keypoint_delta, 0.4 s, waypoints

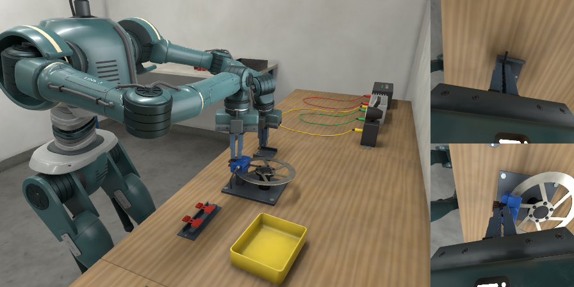R 57 383 824, 0 100 -1, 100 0 -9, 6. L 164 438 1038, 8 98 16, 89 0 -45, 3. Base. Camera 476, 0 39 92, 100 0 0

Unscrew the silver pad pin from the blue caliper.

R500499499513500485489500518 L501519501495500500503500496 B500500500
